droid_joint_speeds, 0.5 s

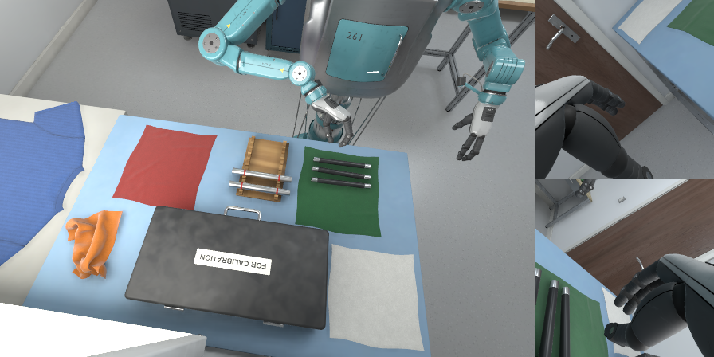R joints 40 49 -70 134 9 -43 28, 386 -48 1004, 46 22 -86, 41 81 42, 23, tips 15 28 124, 21 66 125, 5 66 125. L joints -27 42 23 144 38 -78 23, 311 350 981, -2 0 -100, -100 0 2, 96, tips 15 12 123, 21 -106 124, 4 -106 125. Torso joints 392. Base. Camera 905 -213 1683, -46 -3 -89, -14 99 3

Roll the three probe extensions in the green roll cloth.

[-0.24, 0.01, 0.32, 0.04, 0.62, -0.61, 0.00, 0.76, 0.000, 0.000, 0.000, 0.000, 0.000, 0.000, 0.000, 0.000, 0.000, 0.00, 0.00, 0.01, 0.01, 0.01, -0.01, 0.00, 0.00, 0.000, 0.000, 0.000, 0.000, 0.000, 0.000, 0.000, 0.000, 0.000, -0.003, 0.000, 0.000, 0.000]
